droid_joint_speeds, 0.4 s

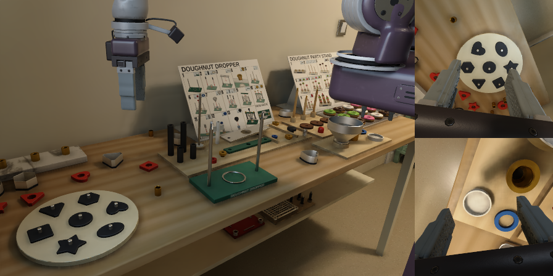R joints 66 45 33 101 2 4 -1, 181 -462 113, -2 5 -100, 92 39 0, 85. L joints 40 37 14 87 0 42 0, 406 478 297, 0 1 -100, -64 77 0, 61. Torso joints 874. Base. Camera -141 841 480, 63 -68 -38, -72 -69 3

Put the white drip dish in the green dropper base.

[0.07, 0.22, 0.09, -0.24, -0.02, -0.13, -0.02, 0.10, 0.00, 0.00, 0.00, 0.00, 0.00, 0.00, 0.00, 0.35, 0.000, 0.000, 0.000, 0.000]
